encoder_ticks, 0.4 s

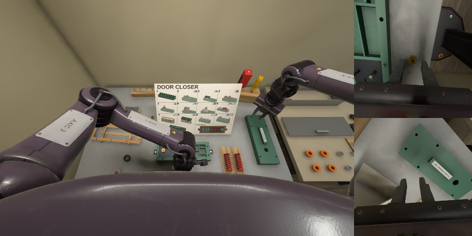R joints 86 59 -113 77 -63 4 -25, 497 -419 143, 0 0 -100, -71 -71 -1, 26. L joints 66 3 -120 98 -63 -28 95, 241 -23 43, 0 1 -100, -100 0 0, 34. Torso joints 925. Base. Head 0 60. Camera 123 -3 769, 50 0 -87, 0 -100 0
3026,2718,758,2928,1333,2089,1760,26,2797,2078,685,3169,1332,1724,3134,34,925,0,0,2048,2048,2732

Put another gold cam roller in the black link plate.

3026,2719,758,2928,1333,2089,1760,26,2769,2082,663,3127,1380,1714,3091,34,925,0,0,2048,2048,2731
